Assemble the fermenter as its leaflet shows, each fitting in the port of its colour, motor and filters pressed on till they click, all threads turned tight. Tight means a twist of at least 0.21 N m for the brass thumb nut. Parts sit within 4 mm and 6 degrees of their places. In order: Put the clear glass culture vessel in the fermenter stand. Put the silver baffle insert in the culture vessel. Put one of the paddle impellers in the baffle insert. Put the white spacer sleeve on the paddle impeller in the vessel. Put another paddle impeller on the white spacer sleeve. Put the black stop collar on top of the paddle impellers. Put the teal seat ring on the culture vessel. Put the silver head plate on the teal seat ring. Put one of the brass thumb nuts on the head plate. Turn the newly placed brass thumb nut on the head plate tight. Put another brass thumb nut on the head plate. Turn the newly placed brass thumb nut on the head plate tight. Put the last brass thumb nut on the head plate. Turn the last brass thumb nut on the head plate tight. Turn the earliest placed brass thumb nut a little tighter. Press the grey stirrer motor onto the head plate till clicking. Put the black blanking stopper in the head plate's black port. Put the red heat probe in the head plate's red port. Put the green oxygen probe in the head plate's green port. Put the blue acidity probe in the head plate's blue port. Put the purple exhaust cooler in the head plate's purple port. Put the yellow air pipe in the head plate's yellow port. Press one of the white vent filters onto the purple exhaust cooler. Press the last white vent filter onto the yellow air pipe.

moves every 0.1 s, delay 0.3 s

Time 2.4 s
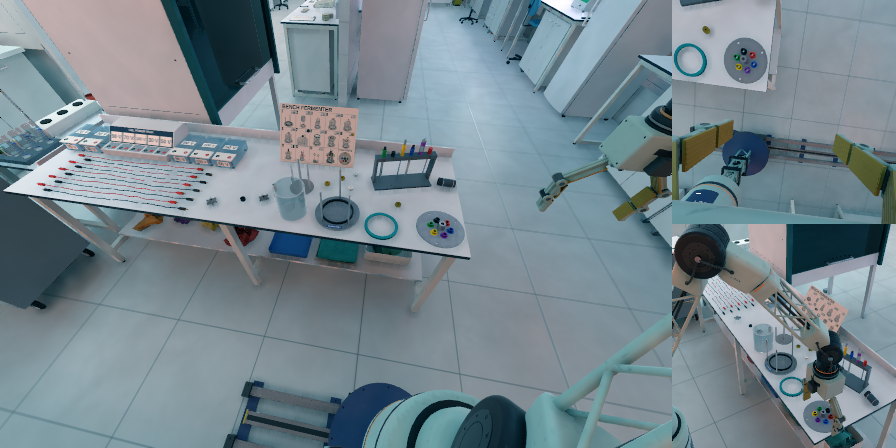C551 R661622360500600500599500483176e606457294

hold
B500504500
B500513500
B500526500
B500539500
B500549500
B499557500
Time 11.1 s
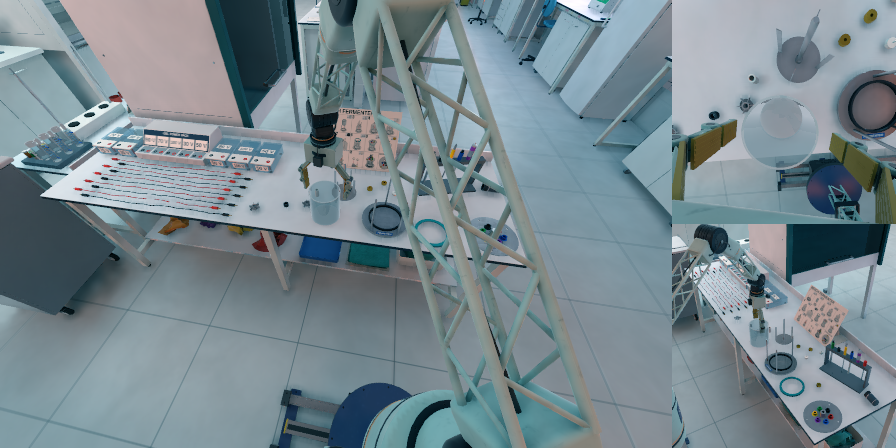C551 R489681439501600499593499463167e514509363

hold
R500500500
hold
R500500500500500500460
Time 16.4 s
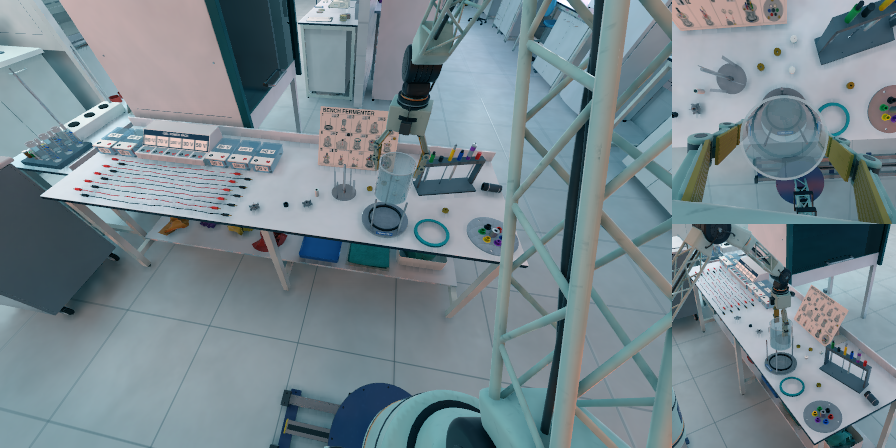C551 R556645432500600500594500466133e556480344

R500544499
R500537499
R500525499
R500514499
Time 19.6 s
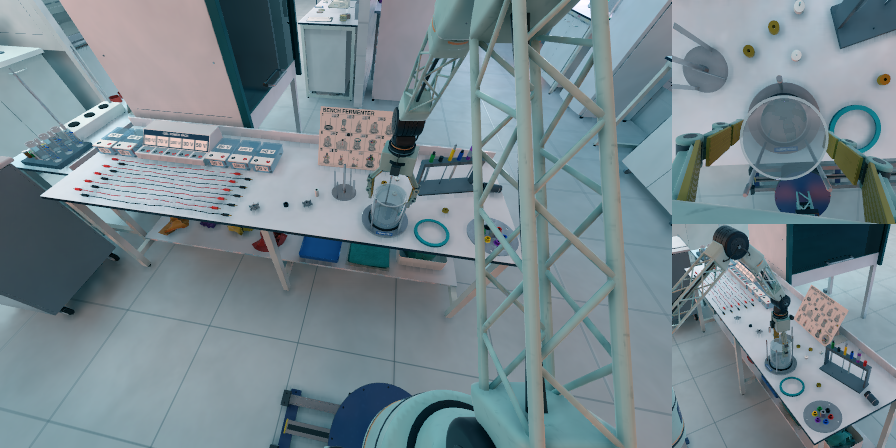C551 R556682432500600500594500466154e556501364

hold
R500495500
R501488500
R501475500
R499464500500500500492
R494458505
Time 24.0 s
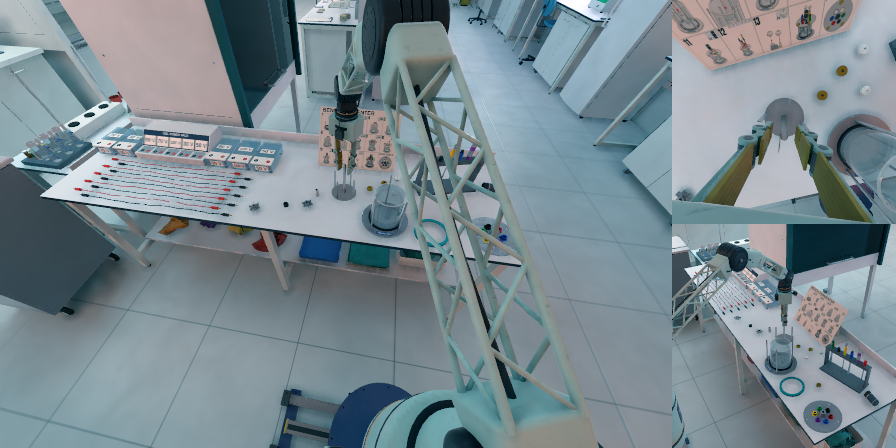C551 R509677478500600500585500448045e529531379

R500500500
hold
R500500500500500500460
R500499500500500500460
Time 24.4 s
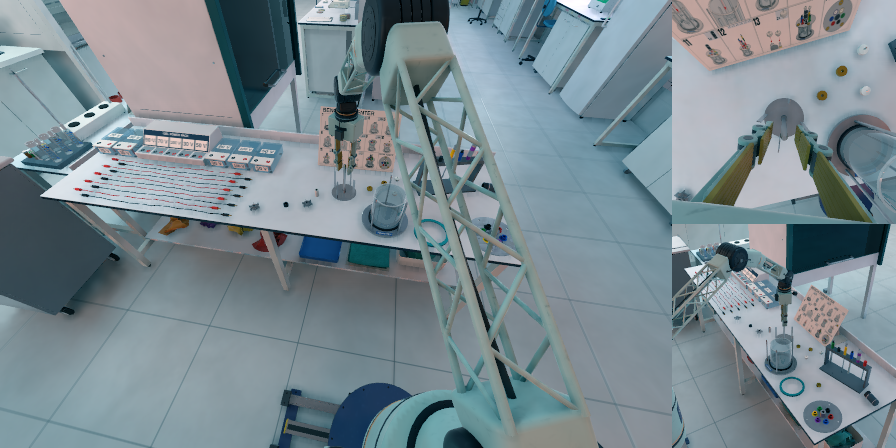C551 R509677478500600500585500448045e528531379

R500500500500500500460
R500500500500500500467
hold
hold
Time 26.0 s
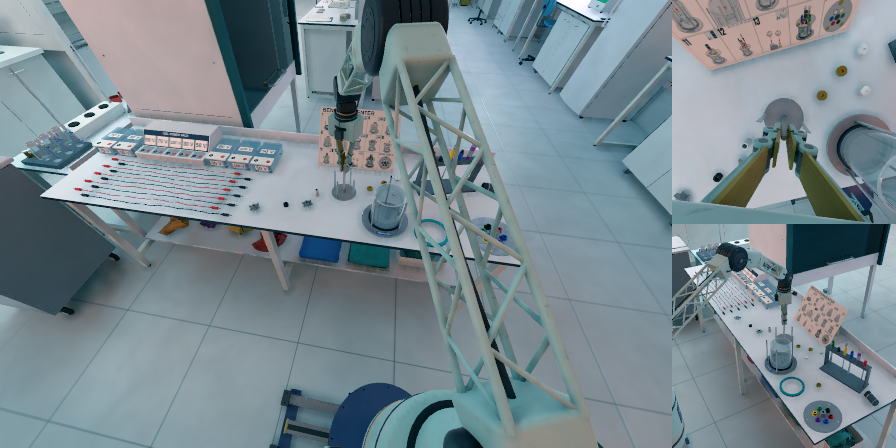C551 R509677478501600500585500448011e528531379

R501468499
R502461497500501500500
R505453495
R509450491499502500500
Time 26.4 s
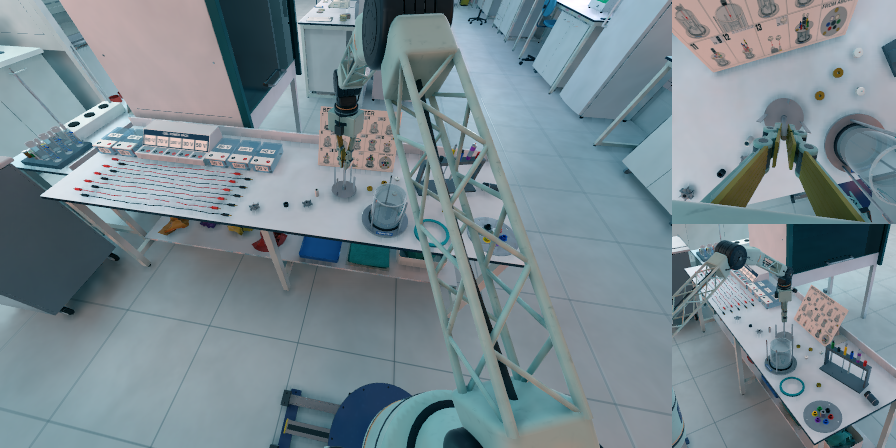C551 R510671478501600500585500448011e528528377

R514448486499502500500
R518448482499503500500
R523452477499504500500
R527457472499505500500
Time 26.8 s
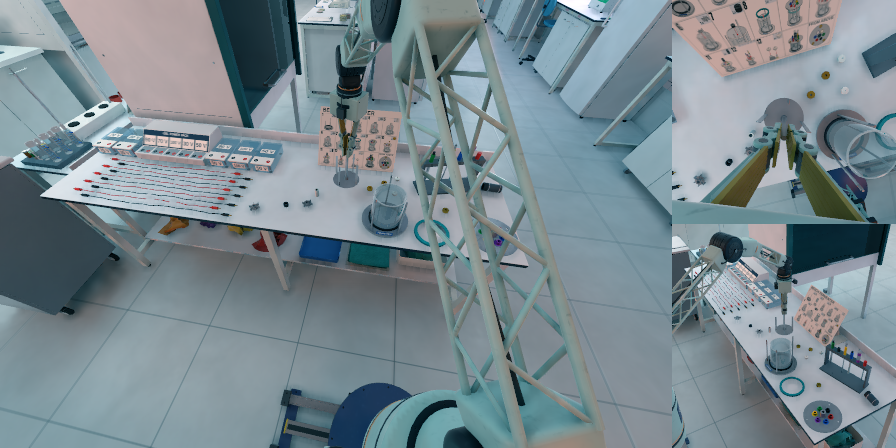C551 R512652475501600501584500446011e530516371

R532464467498506500500
R536469464498507500500
R538476463497507500500
R539481461497507499500
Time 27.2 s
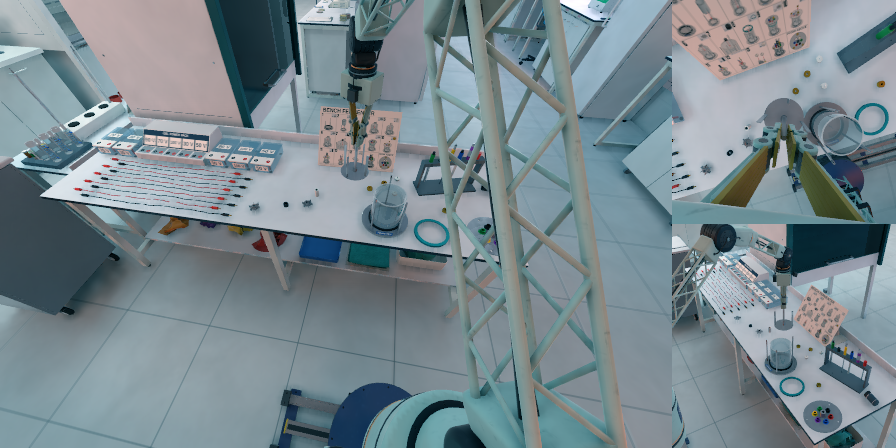C551 R522633465500600502581501441011e537499360

R539486461498507499500
R538490461498507499500
R535496464498506499500
R531502469497506499500
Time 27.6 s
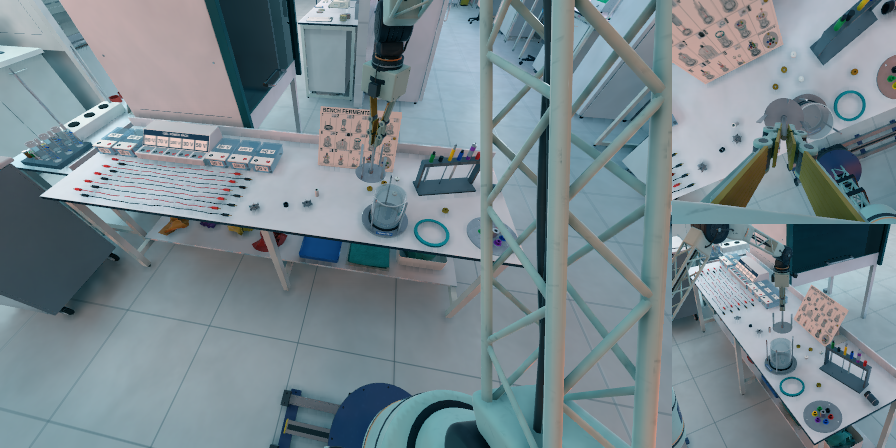C551 R538624450499600502574502433011e546483347

R523511477497505499500
R517516483498503499500
R510521491
R505520495499501499500
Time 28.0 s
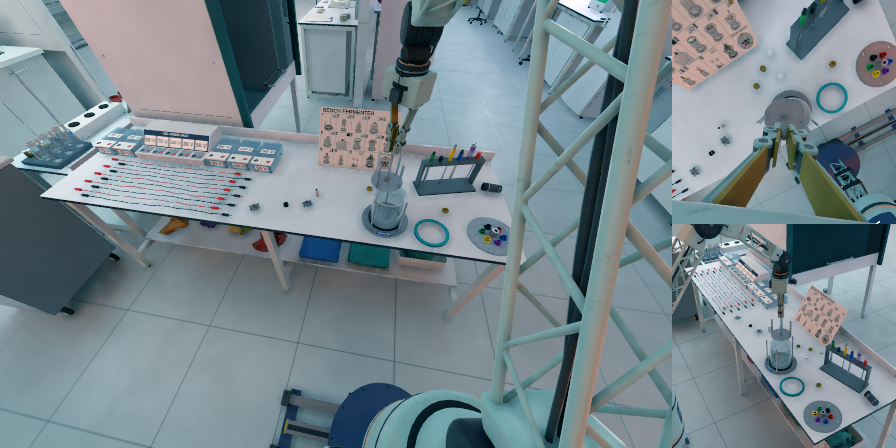C551 R552624436500600502568501427011e554474337

R501515499
R500509499
hold
hold
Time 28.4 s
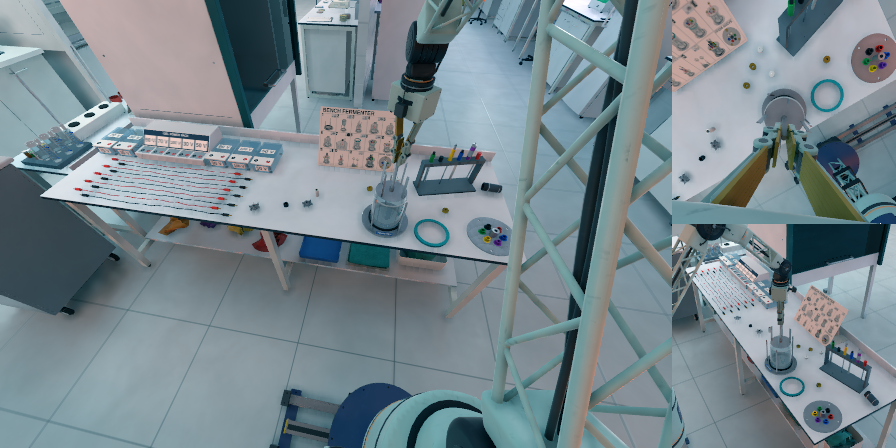C551 R556633432500600500566500425011e556475338

hold
R500499500
R500501501
R501502501500499500500
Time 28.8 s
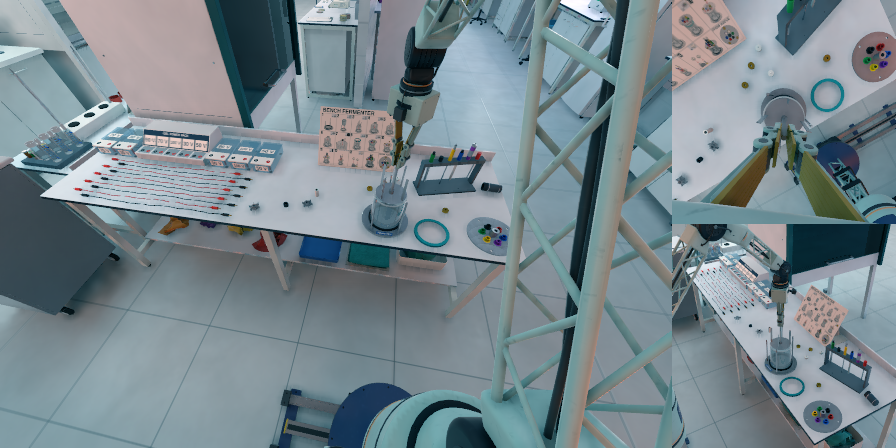C551 R556634432500600500566500425011e556476340

R501503501
R500503501
R500504500
R500504500
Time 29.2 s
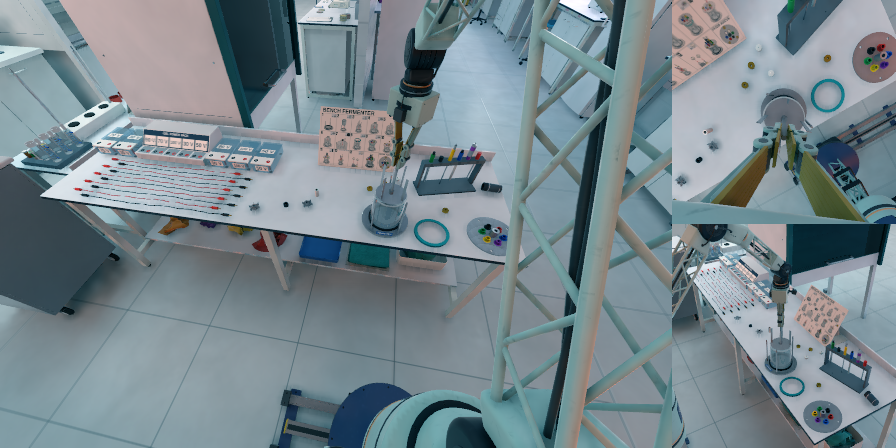C551 R556635432501600500567500426011e556476340

R500503499
R500502500
hold
R500499500
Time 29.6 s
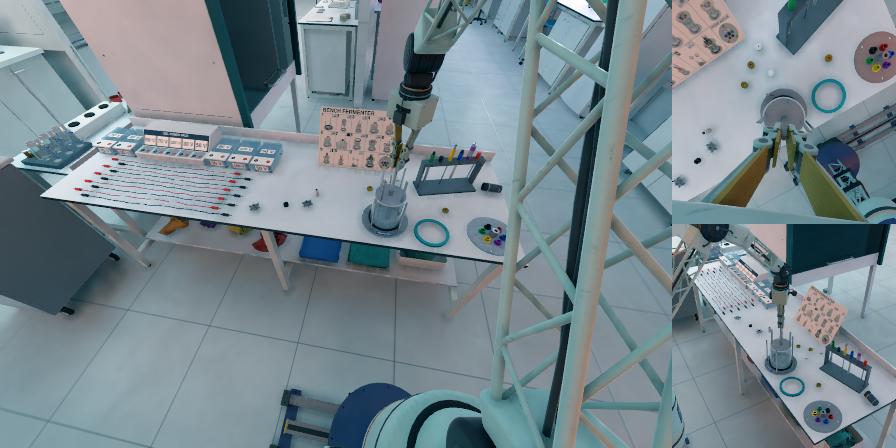C551 R556638433500600500567500426011e556478342

hold
hold
R500504500
R500511500
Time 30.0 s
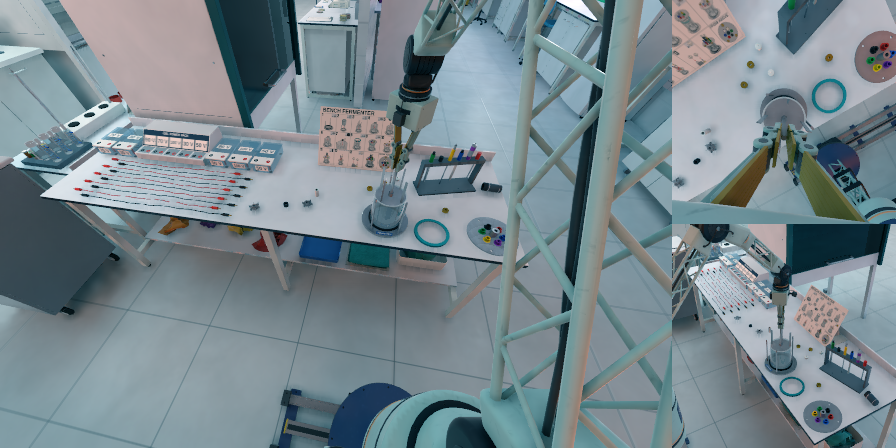C551 R556638433500600500567500426011e556478342

R500523500
R500531500
R500538500
R500539500
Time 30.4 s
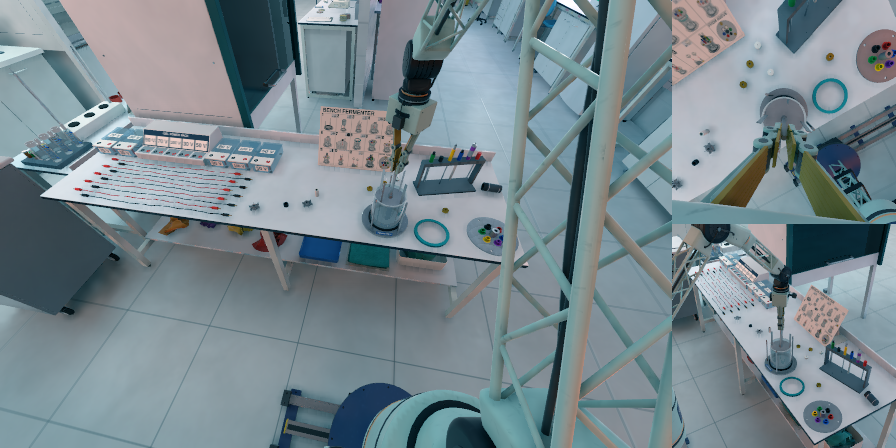C551 R556642433500600500567500426011e556479343

R500539499
R500537499
R500531499
R500522500
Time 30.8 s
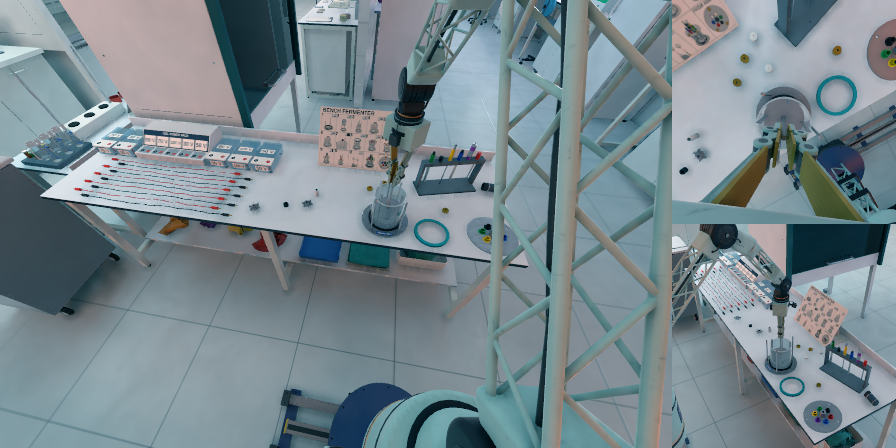C551 R556658433500600499567499426011e556487351

R500514500
R500508500
R500503500
hold
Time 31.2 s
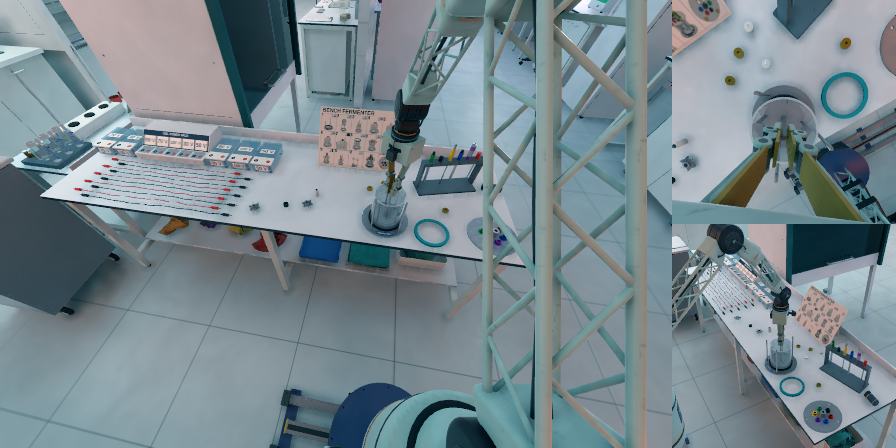C551 R556671433500600500567500426011e556494358

hold
R500501499500500500519
hold
hold
hold
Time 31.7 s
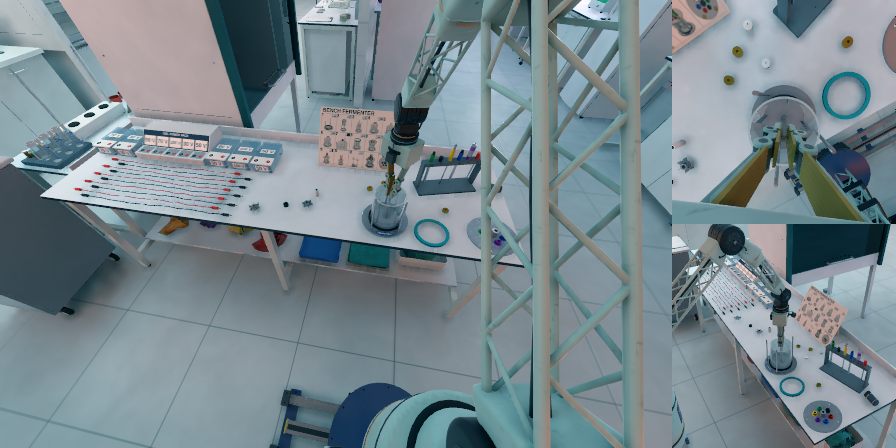C551 R556672433500600500567500426011e556495359

R500500500
hold
hold
hold
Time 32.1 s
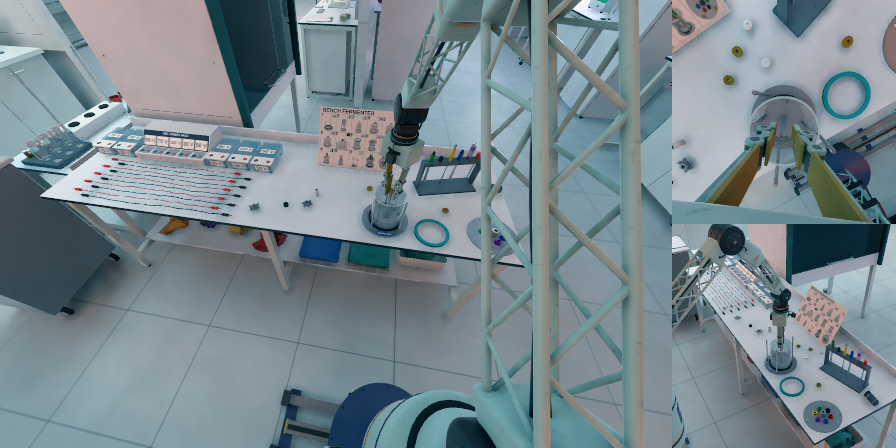C551 R556673433500600500567500426030e556496359

R500494500
R500486500
R500473500
R499466500
R495467501
R489476503499500500505
R475490508499499500500
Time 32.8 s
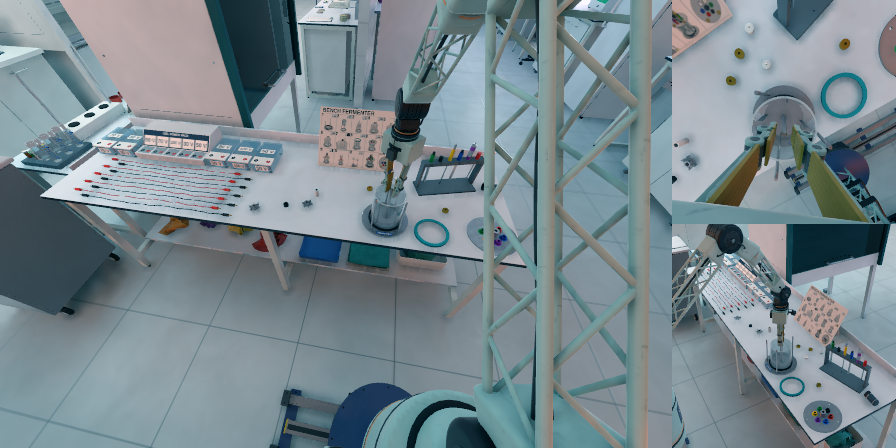C551 R556667433500600500567500426030e556492356

R461501510499497500509
R451510512499497500500
R448515514500497500505
R448518514500497500500
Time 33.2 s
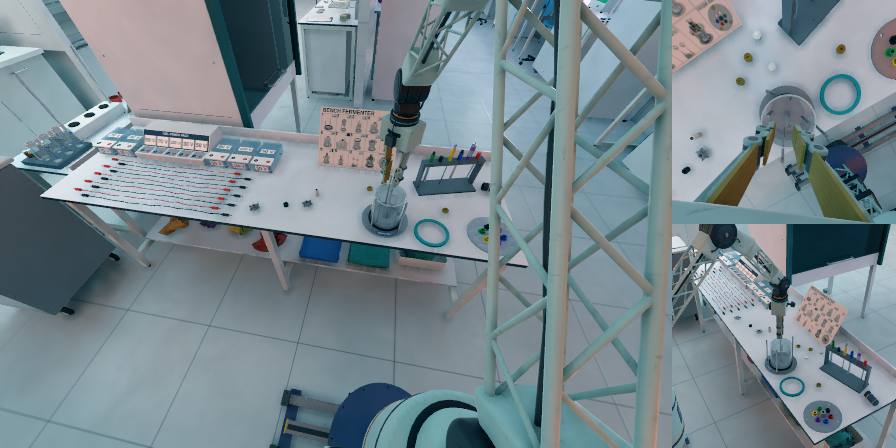C551 R551657434500600500567500426035e553487352

R448520514501497501504
R449521514501497501500
R449521512501497501504
R449522513501497501500
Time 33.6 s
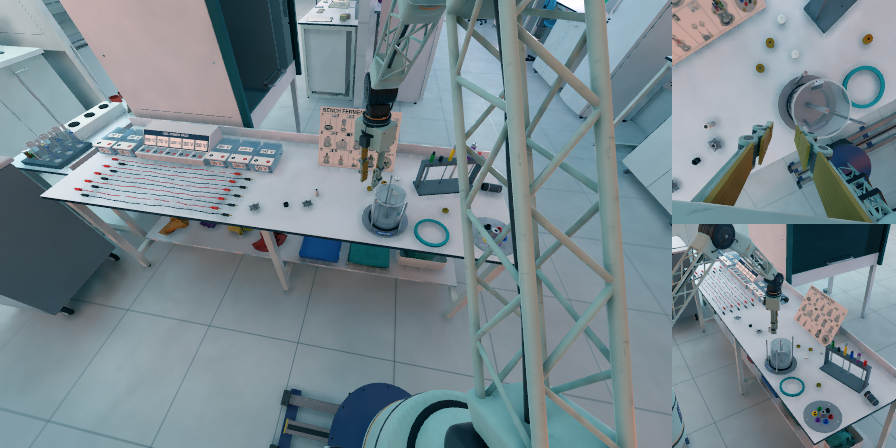C551 R530662439501600499570498429044e540494357

R450522513501497502505
R450523513501497502500
R450524513502497502504
R450526513502497501500
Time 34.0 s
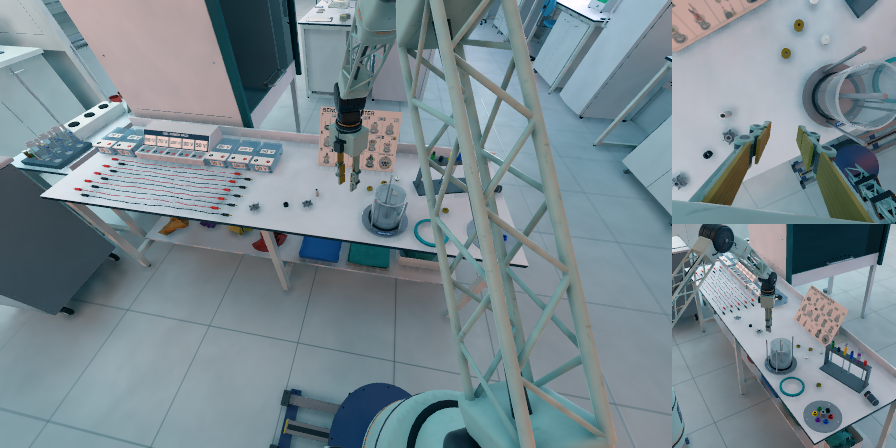C551 R509671444502600498573498432052e527504363

R452526513502497501504
R453528513501497502500
R455530512501497502500
R461533511502497502500
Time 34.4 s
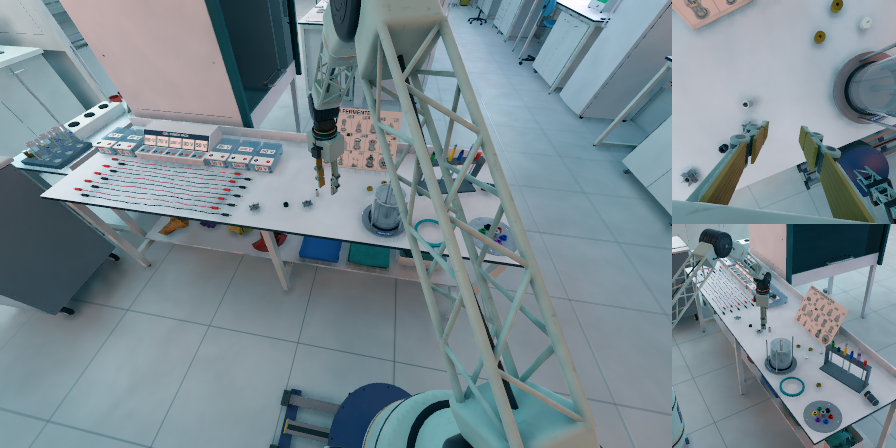C551 R488680449502600498576498435062e514517368

R468533509
R482527505
R493519502502500502503
R500509500
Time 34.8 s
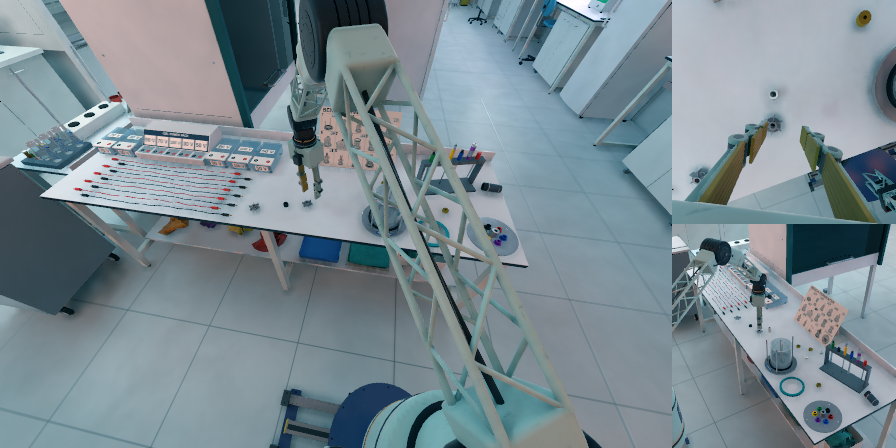C551 R470693454502600498579497438066e502532372

R501503500
hold
hold
hold
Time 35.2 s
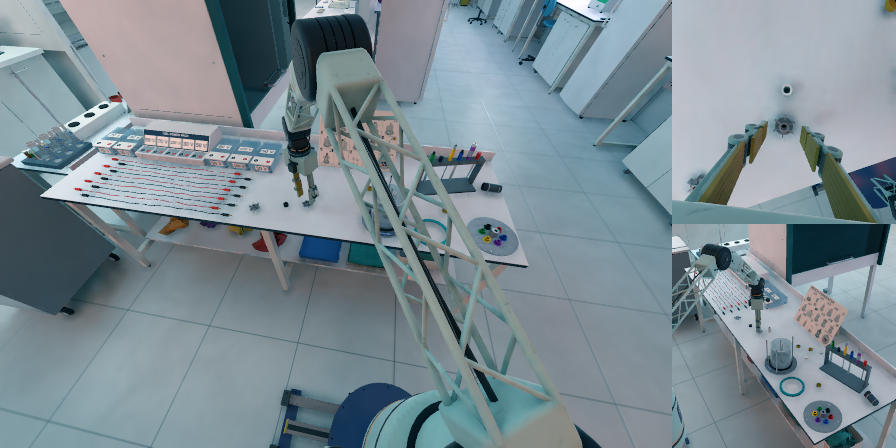C551 R465701455501600499579499439067e498539374

hold
hold
R500504500
R500509500
R500516500
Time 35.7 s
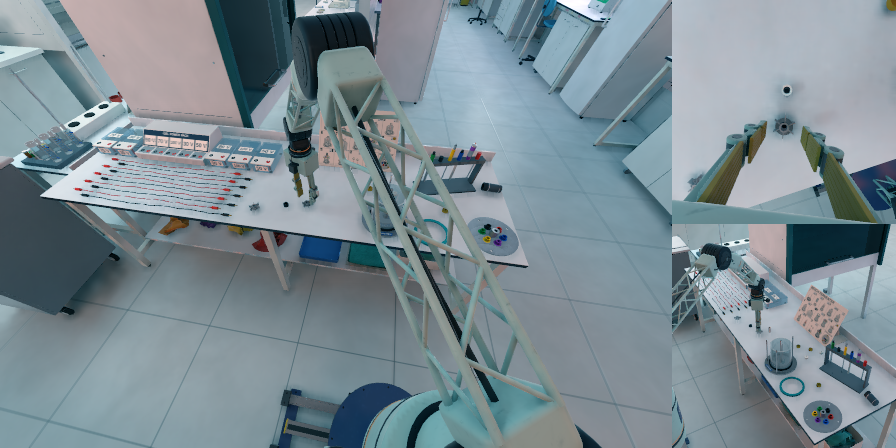C551 R465701455500600500579500439069e499538374

R501519501
R501517501
R500512500
hold
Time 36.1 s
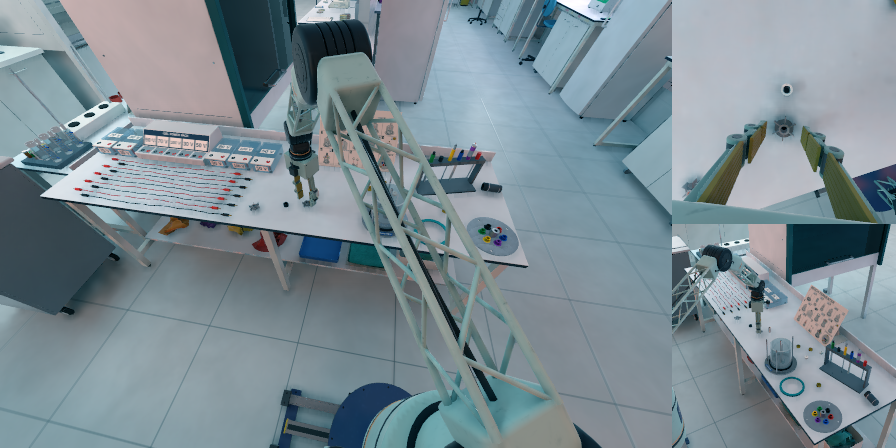C551 R465706455500600499579500439069e498541375

hold
R500500500
hold
hold
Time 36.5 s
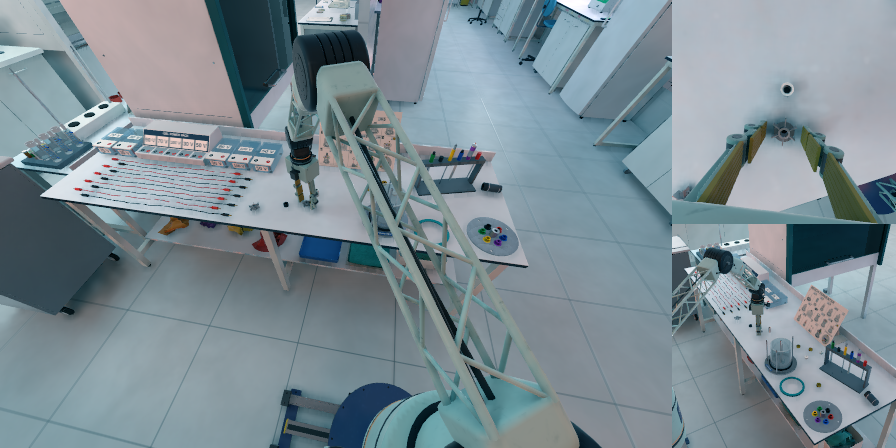C551 R465710455500600500579500439069e498545376

hold
R500499500500500499460
hold
R500500500
hold
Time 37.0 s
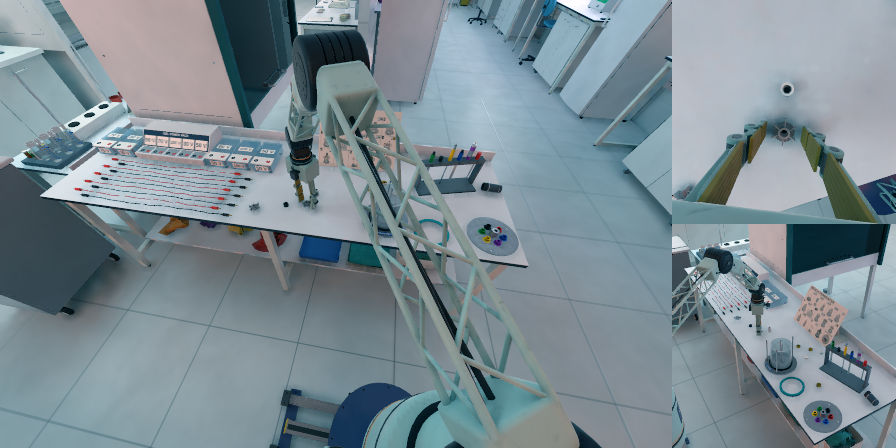C551 R465710455500600500579500439069e498545376

hold
hold
hold
hold
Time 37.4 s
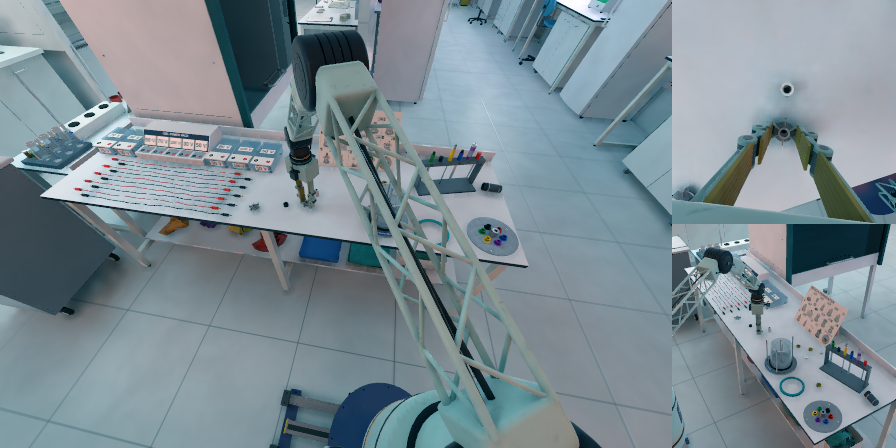C551 R465710455501600500579499439045e498545376

hold
hold
R500501500
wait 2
R500495500
R502487500500501500500
R508474498500503500500
R518465495500506500500
R530461492500510500500
R540464489499513500500
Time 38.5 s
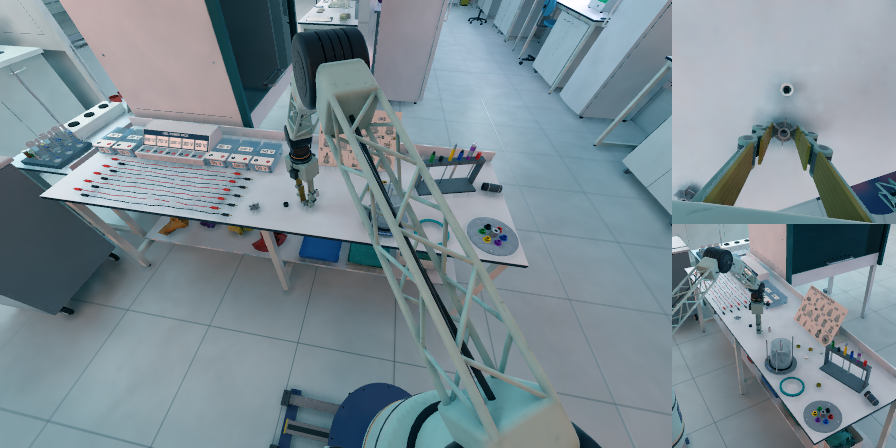C551 R465708455501600500579499438045e498543375

R546469489498515500500
R548471487497516500500
R549472487497516499500
R550474487498516499500
